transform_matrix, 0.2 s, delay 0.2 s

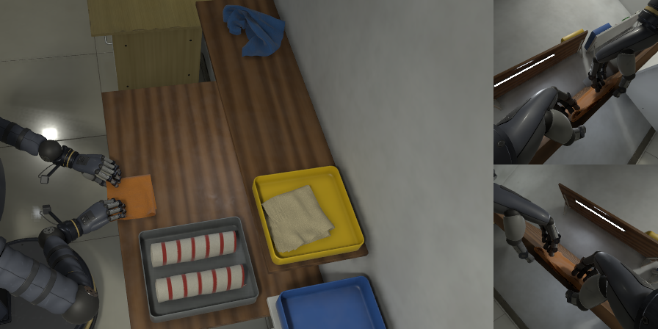R 404 5 858, 64 27 -72, 67 28 69, 32, tips 15 25 124, 21 71 125, 4 73 125, -13 70 122, -27 72 109. L 404 109 856, 62 -36 -70, -60 36 -72, 32, tips 15 -25 124, 21 -72 126, 4 -74 125, -13 -70 122, -27 -72 109. Base. Camera 442 -819 2424, 23 50 -84, 96 -24 12
right matrix: -0.385 0.668 0.637 0.404 0.923 0.279 0.266 0.005 0.000 0.690 -0.723 0.858; gripper: 0.032; thumb: 0.015 0.025 0.124; index: 0.021 0.071 0.125; middle: 0.004 0.073 0.125; ring: -0.013 0.070 0.122; little: -0.027 0.072 0.109
left matrix: -0.511 -0.598 0.618 0.404 -0.860 0.358 -0.364 0.109 -0.004 -0.717 -0.697 0.856; gripper: 0.032; thumb: 0.015 -0.025 0.124; index: 0.021 -0.072 0.126; middle: 0.004 -0.074 0.125; ring: -0.013 -0.070 0.122; little: -0.027 -0.072 0.109
base: 0.000 0.000 0.000

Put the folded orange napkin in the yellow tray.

right matrix: -0.385 0.667 0.637 0.403 0.923 0.279 0.266 0.007 -0.001 0.690 -0.723 0.863; gripper: 0.020; thumb: 0.015 0.029 0.124; index: 0.021 0.063 0.125; middle: 0.004 0.064 0.125; ring: -0.013 0.063 0.122; little: -0.027 0.065 0.109
left matrix: -0.510 -0.598 0.618 0.403 -0.860 0.358 -0.364 0.107 -0.003 -0.717 -0.697 0.862; gripper: 0.020; thumb: 0.015 -0.030 0.125; index: 0.021 -0.063 0.126; middle: 0.004 -0.066 0.125; ring: -0.013 -0.063 0.122; little: -0.027 -0.065 0.109
